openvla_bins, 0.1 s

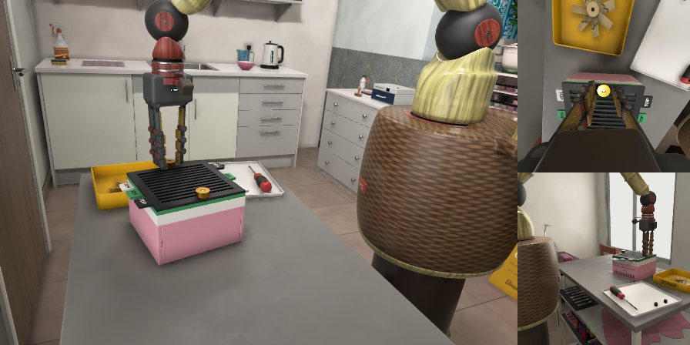R -198 -36 813, -7 93 37, 77 -18 61, 34. Camera 434, 7 -92 -37

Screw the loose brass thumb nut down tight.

128 128 128 131 88 112 66
